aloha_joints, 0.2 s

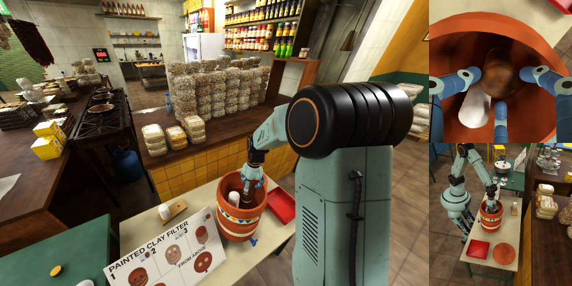R joints 20 17 114 3 43 150, 399 -147 319, 0 0 -100, -99 -15 1, 55, tips 0 -36 147, 31 18 147, -31 18 147. Torso joints 300. Base. Camera 52 177 889, 76 -31 -58, -38 -92 0
[0.349, 0.297, 1.998, 0.048, 0.751, 2.610, 0.39, 0.000, -0.036, 0.147, 0.031, 0.018, 0.147, -0.031, 0.018, 0.147, 0.300, 0.000, 0.000, 0.000]

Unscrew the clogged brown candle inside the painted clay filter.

[0.346, 0.312, 2.004, 0.051, 0.731, 2.898, 0.34, 0.000, -0.030, 0.147, 0.027, 0.015, 0.147, -0.027, 0.015, 0.147, 0.300, 0.000, 0.000, 0.000]
